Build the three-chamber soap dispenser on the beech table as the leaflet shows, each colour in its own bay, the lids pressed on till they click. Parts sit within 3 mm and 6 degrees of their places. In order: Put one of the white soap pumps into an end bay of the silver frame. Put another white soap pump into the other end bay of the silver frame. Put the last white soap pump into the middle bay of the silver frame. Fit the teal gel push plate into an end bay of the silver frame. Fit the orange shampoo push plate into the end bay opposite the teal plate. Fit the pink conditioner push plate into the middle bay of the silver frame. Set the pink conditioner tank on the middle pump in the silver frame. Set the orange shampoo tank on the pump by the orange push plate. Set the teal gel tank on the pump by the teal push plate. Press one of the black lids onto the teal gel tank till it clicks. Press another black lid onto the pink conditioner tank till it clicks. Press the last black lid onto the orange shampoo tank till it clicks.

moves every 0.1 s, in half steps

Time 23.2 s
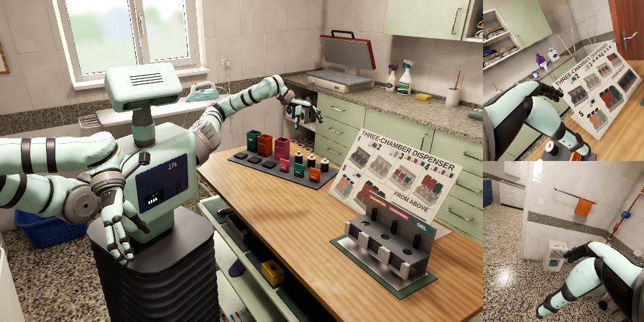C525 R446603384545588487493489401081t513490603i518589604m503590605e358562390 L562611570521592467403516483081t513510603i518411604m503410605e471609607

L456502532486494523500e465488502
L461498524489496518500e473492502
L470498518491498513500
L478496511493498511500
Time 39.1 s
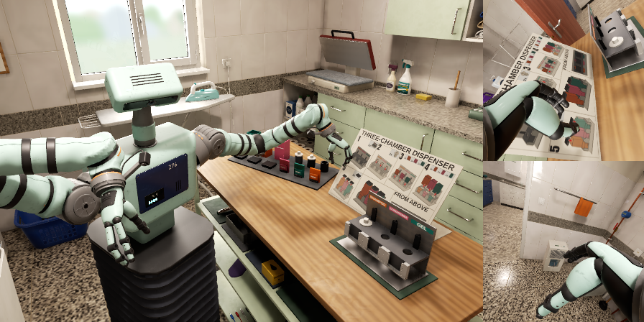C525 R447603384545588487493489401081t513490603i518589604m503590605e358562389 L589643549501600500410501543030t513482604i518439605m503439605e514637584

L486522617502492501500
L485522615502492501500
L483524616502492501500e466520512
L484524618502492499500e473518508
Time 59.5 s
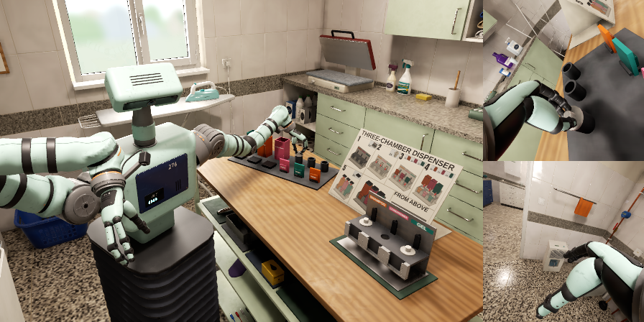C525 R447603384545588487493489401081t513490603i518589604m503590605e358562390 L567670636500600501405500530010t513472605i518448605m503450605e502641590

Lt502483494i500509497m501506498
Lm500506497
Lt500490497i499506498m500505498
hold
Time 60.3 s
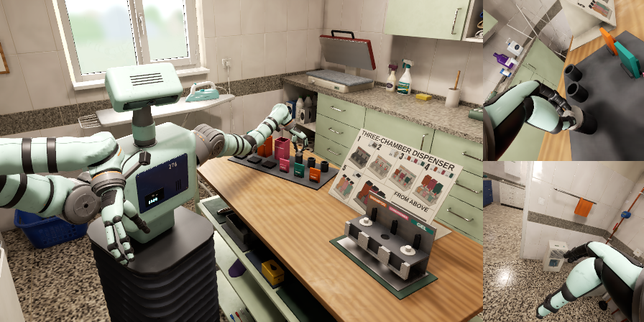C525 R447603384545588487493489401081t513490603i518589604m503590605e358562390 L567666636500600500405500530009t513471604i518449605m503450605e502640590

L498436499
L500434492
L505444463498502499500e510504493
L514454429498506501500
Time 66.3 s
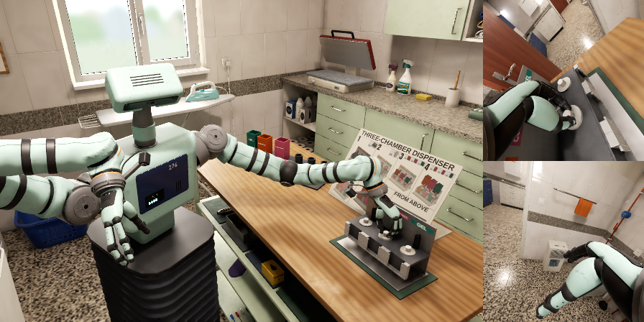C525 R447603383545588487493489401081t513490603i518589604m503590605e358563389 L605663464499600500433499574010t513472604i518448605m503450605e539642527

Lt500495498i500503499m500502499
Lt501500500i500501500m500501500
Lt500501500i500499500m500499500
Lt500501500i500498500m500498500
Lt500502500i500497500m500497500
Lt500503500i500497500m500497500
Lt500506500i500495500m500494500
Li500497500
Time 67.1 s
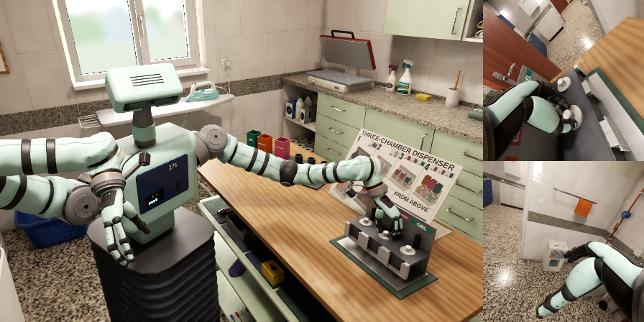C525 R447603383545588487493489401081t513490603i518589604m503590605e358563389 L605663464499600500433499574020t513477605i518443605m503444605e539642527

Lm501497500
hold
hold
hold
L498460501t500502500i500498500m500498500
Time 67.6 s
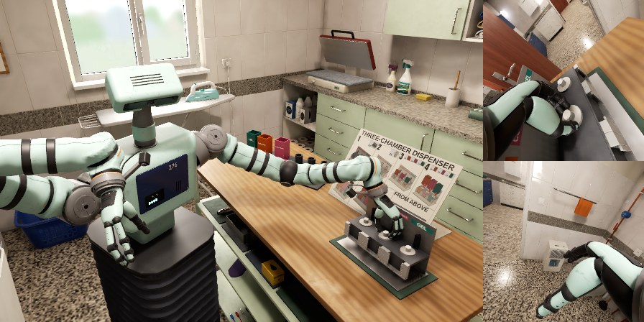C525 R447603384545588487493489401081t513490603i518589604m503590605e358563389 L605662464499600500433499574024t513479605i518442605m504443605e539642527

L498422501
L497398503
L495388510498496501500
L486400538496486501500e512464513
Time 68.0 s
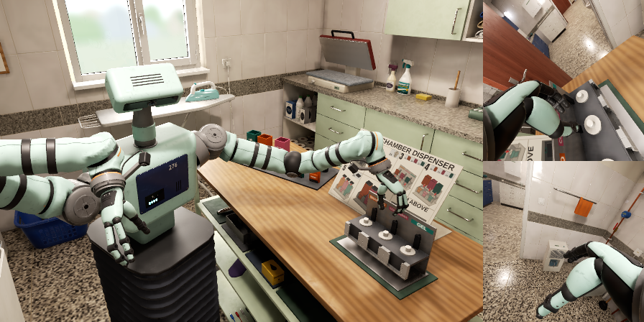C525 R447603383545588487493489401081t513490603i518589604m503590605e358563389 L605640466499600499431500572027t513480605i518441605m504441605e543632526

L477422568497478503500
L470462593495470504500
L464500609493464504500
L462516616494460506500
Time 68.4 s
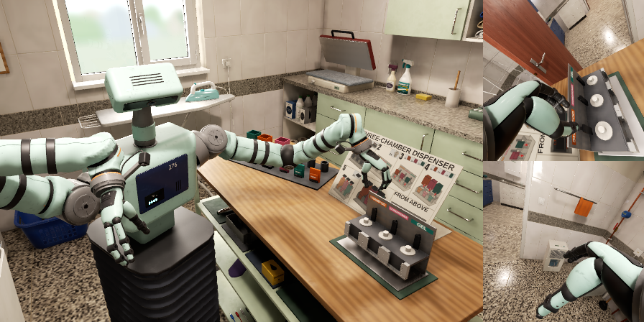C525 R447603383545588487493489401081t513490603i518589604m503590605e357562389 L599633483498600494417502556027t513480605i518441605m504441605e541633543

L464522614494460506500e458524601
L463524612494462506500e451524592
L461524612494462506500e446520590
L461524612495460506500e440520583
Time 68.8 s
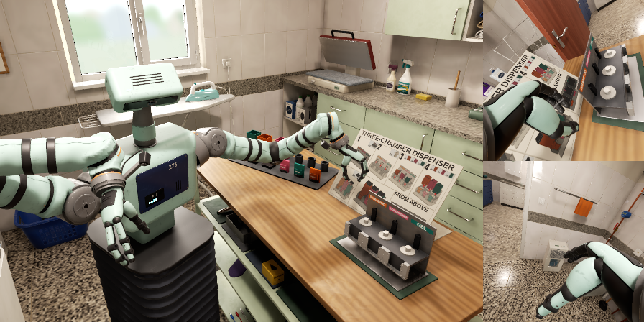C525 R447603384545588487493489401081t513490603i518589604m503590605e358562389 L590639511498599487403501526027t513480605i518441605m504441605e530639564

L461524612495460504500e434524572
L461524612494460502500e428528566
L462524614494460502500e425530556
L462524614494460502500e424532546
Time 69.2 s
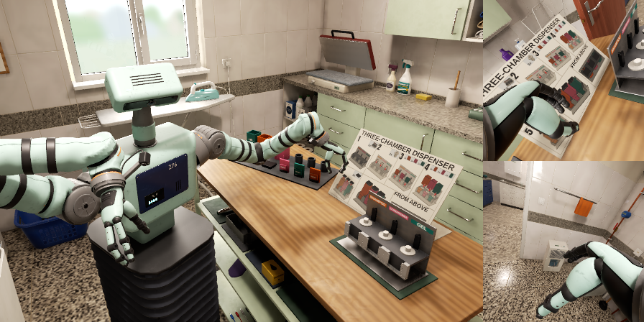C525 R447603384545588487493489401081t513490603i518589604m503590605e358562389 L582644535502598481400501496027t513480605i518441605m504441605e514645579

L461524612494460502500e424532538
L461524612494460500500e423532530
L462522614494460500500e425530523
L459522613494460500500e429530515
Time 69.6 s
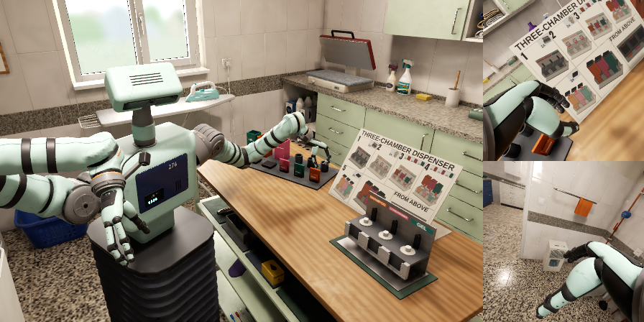C525 R447603384545588487493489401081t513490603i518589604m503590605e358562390 L575650560509597476406500466027t513480605i518441605m504441605e497653585

L459524613495460497500e431532506
L459524613495460497500e434530501
L459524613495460497500
L461524612497460497500
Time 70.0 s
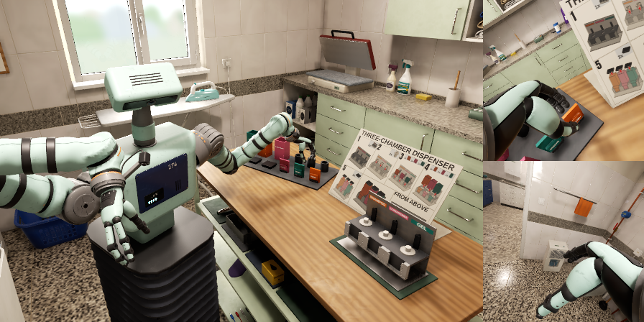C525 R447603384545588487493489401081t513490603i518589604m503590605e358562390 L567655584519595475420500440027t513480605i518441605m504441605e483659586

L462522608497460497500
L467520592497466497500e467516493
L475514568497476497500e481514491
L484506538499486498500
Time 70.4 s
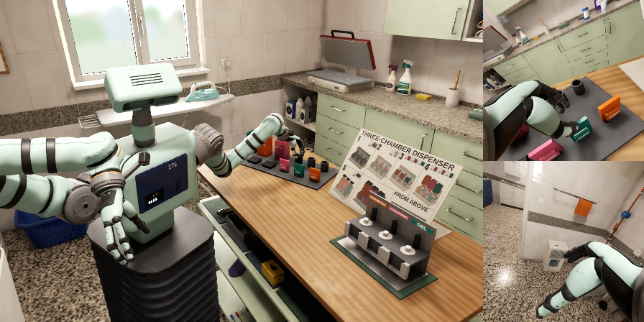C525 R447603384545588487493489401081t513490603i518589604m503590605e358562389 L561659602526594477435500424027t513480605i518441605m504441605e476662585

L493502512
hold
hold
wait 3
L499498498
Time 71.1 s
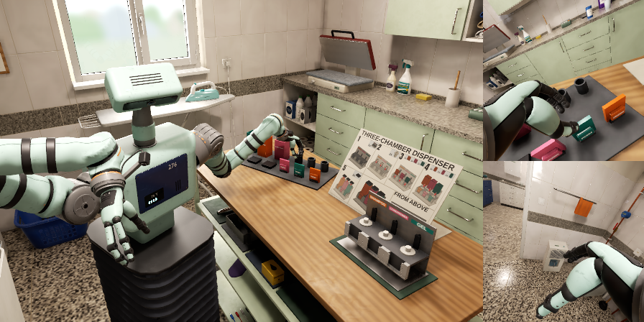C525 R447603384545588487493489401081t513490603i518589604m503590605e358562390 L561659603526594478436500424027t513480605i518441605m504441605e475663584

hold
L499496498
hold
hold
L503520497
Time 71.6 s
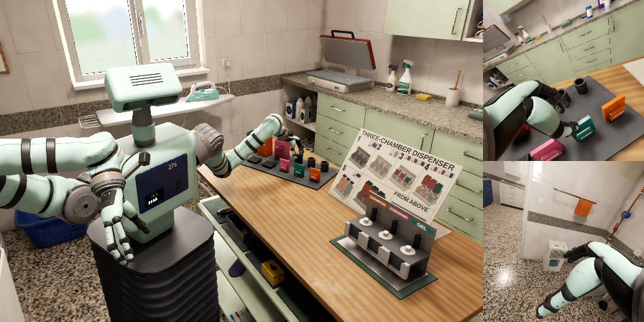C525 R447603384545588487493489401081t513490603i518589604m503590605e358562390 L561659602526594478436500424027t513480605i518441605m504441605e475663584

L506542494
L506546492
L504540493500498500500
L501524496
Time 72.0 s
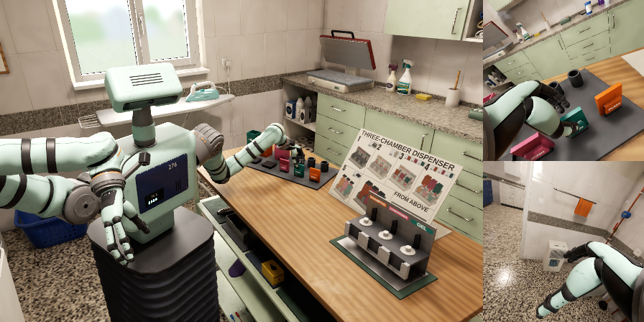C525 R447603384545588487493489401081t513490603i518589604m503590605e358562390 L562669601526594478436500423027t513480605i518441605m504441605e474667580

hold
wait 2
Lt500494501i500504501m500504501
hold
Lt500493500m500504501
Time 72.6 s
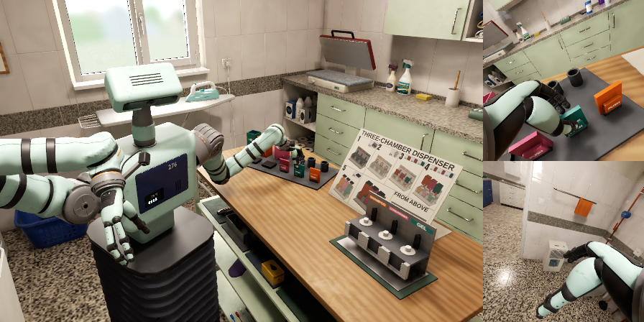C525 R447603384545588487493489401081t513490603i518589604m503590605e358562390 L562670601527594478436500423021t513477605i518443606m504443606e473668579

Lt501491499i500504500m500504500
Lt501493499i500504500m500505500
Li500504500m500505500
Li500504500m500505499
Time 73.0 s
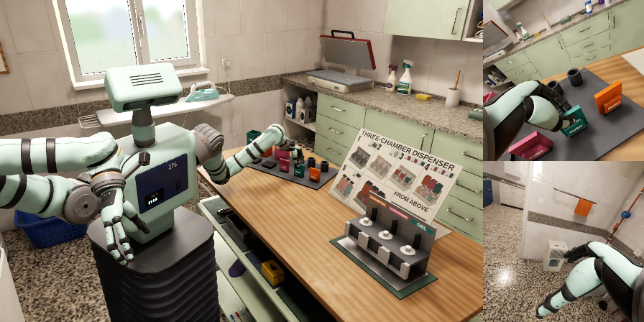C525 R447603384545588487493489401081t513490603i518589604m503590605e358562390 L562670601527594478436500423008t514469605i518447606m504449606e473668579

Li500505500m500505499
Li500505499
Lm500504499
Lt499498500i499503499m500505499
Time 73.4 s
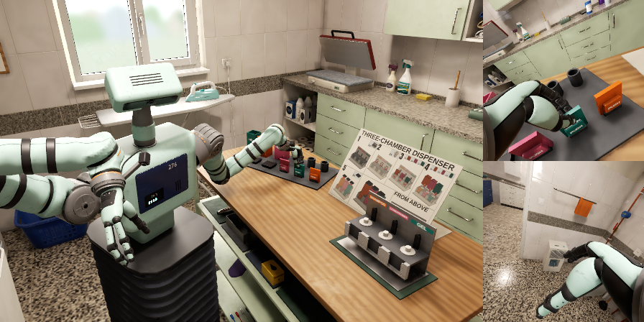C525 R447603384545588487493489401081t513490603i518589604m503590605e358562390 L562670601527594478436500423005t514470605i518452606m504452606e473668579

Lt499496499i499503499m500505498
L500492500t499494498i499504498m500505497
L500472500t499493498
L499444498m500503498
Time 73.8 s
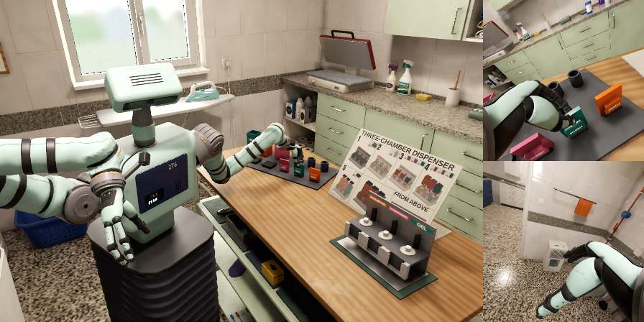C525 R447603384545588487493489401081t513490603i518589604m503590605e358562390 L562668601527594478436500423003t513470605i517454605m503454605e474667580

L501420491
L505410475500502500500
L514430442498506499500
L524462407498508499500e537486503
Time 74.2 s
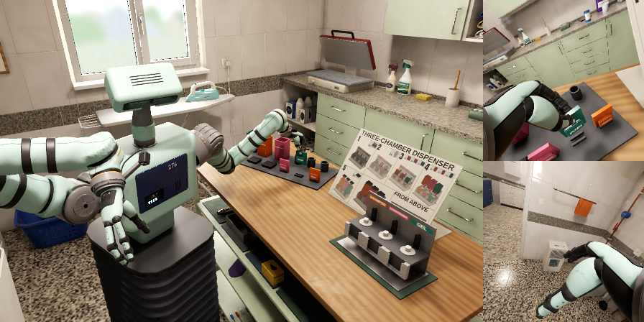C525 R447603384545588487493489401081t513490603i518589604m503590605e358562390 L563653597527594478435500424003t513469605i517453605m503454605e480659587

L529480391498508499500e543496491
L530486386495508497500
L530488386495508497500
L528486387495510497500
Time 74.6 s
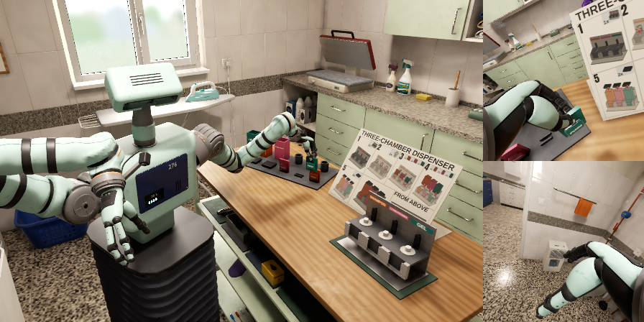C525 R447603384545588487493489401081t513490603i518589604m503590605e358562390 L570649573527593474431500427003t513469605i517453605m503454605e490657585

L528486387495510497500e559486482
L528488387495508497500e566486476
L528488387495508497500e567480473
L528486387495510497500e570478468
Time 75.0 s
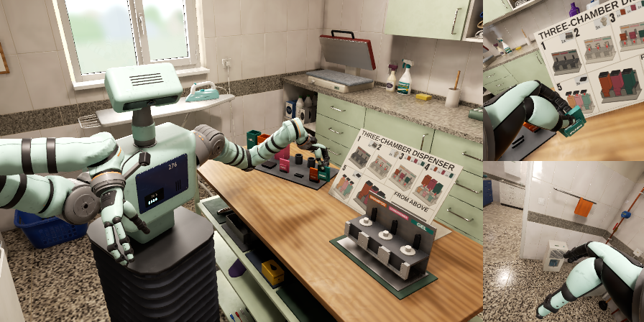C525 R447603384545588487493489401081t513490603i518589604m503590605e358562390 L578647544527592470427499432003t513469605i517453605m503454605e504653580

L528486387497510497500e571478459
L528488387495510497500e569480452
L528486387495510497500e566482442
L528484387495510497500e563484433
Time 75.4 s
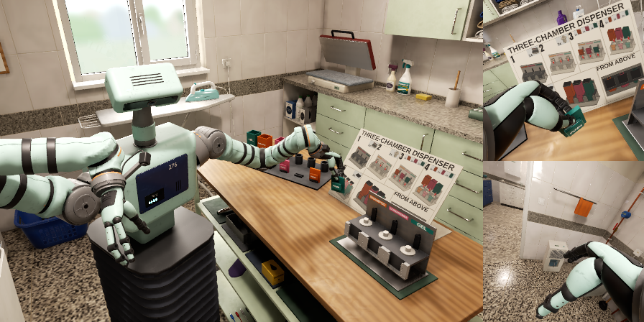C525 R447603384545588487493489401081t513490603i518589604m503590605e358562390 L584645519526591467422499437003t513469605i517453605m503454605e520648570

L528486387494510495500e558490424
L528486387494508495500e552494417
L528486387495508497500
L528486385495510497500
